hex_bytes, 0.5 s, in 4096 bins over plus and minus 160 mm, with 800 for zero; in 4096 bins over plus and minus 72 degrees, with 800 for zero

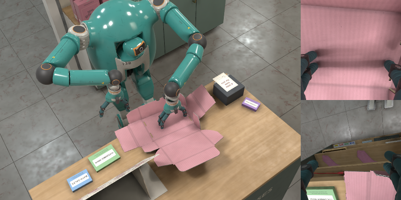R -289 1383 1069, -16 98 -7, 89 18 42, 119, tips 0 -68 146, 12 67 147, -12 68 147. L 4 1442 1041, 0 100 0, 90 0 44, 120, tips 0 69 145, 12 -68 146, -12 -68 146. Base. Camera 1459, -6 77 63, 100 8 0

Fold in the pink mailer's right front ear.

52F83D9837F77FD80010480080080080080080080080080080080080080080080013C8007EF801800800800800800800800800800
